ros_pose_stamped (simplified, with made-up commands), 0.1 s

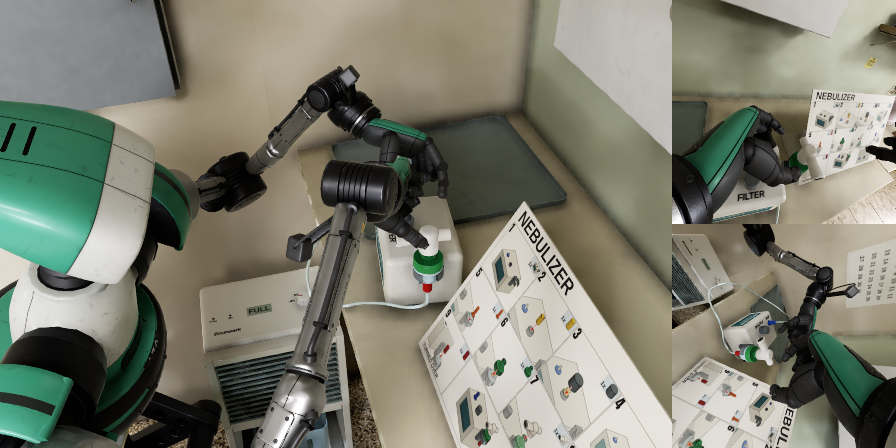R 509 91 281, 54 20 -82, -34 94 1, 26, tips 15 18 124, 15 76 125, 6 43 74, -10 40 66, -21 39 59. L 524 237 226, 17 -78 -60, -97 -23 1, 39, tips 15 -10 124, 15 -83 125, 6 -44 74, -10 -40 66, -22 -39 59. Base. Camera 487 -606 867, -9 77 -64, 100 6 -7
right_pose: {position: {x: 0.5093, y: 0.0912, z: 0.2810}, orientation: {x: -0.163, y: 0.939, z: 0.055, w: 0.298}}
right_gripper: {position: 0.0262}
right_thumb: {thumb_x: 0.0152, thumb_y: 0.0184, thumb_z: 0.1240}
right_index: {index_x: 0.0155, index_y: 0.0757, index_z: 0.1251}
right_middle: {middle_x: 0.0063, middle_y: 0.0435, middle_z: 0.0742}
right_ring: {ring_x: -0.0097, ring_y: 0.0401, ring_z: 0.0660}
right_little: {little_x: -0.0213, little_y: 0.0387, little_z: 0.0594}
left_pose: {position: {x: 0.5239, y: 0.2373, z: 0.2261}, orientation: {x: 0.703, y: -0.555, z: 0.345, w: 0.281}}
left_gripper: {position: 0.0386}
left_thumb: {thumb_x: 0.0151, thumb_y: -0.0098, thumb_z: 0.1243}
left_index: {index_x: 0.0146, index_y: -0.0831, index_z: 0.1255}
left_middle: {middle_x: 0.0062, middle_y: -0.0438, middle_z: 0.0738}
left_ring: {ring_x: -0.0097, ring_y: -0.0399, ring_z: 0.0658}
left_little: {little_x: -0.0216, little_y: -0.0394, little_z: 0.0594}
base: {forward: 0.0000, left: 0.0000, turn_left: 0.000}

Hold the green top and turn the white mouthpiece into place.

finished: true
